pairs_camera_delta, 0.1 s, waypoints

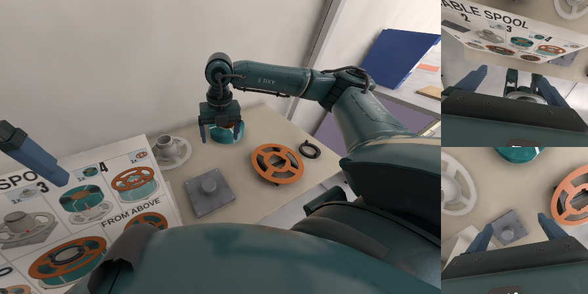R -2 -33 490, 0 70 71, 99 -11 10, 95. L -274 60 181, 0 70 72, 89 -33 32, 110. Base. Camera 485, 0 -69 -72

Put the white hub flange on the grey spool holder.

R: position x=-43 y=-5 z=+13 rotation rx=+0.0 ry=+6.2 rz=+6.5 | L: position x=-1 y=+0 z=+0 rotation rx=+0.3 ry=+0.0 rz=+0.0 | base forward=+0 left=+0 turn_left=+0.0
